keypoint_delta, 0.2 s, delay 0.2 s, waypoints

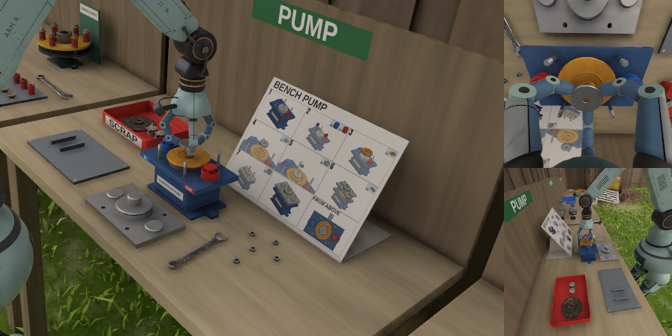R -78 619 1214, 0 100 0, -23 0 97, 42, tips 0 -31 132, 23 13 132, -26 15 132. Base. Camera 758, 6 48 88, 99 -12 0

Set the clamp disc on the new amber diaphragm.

R499505500499500514505500486t500504498i494496498m505497498 B499500500
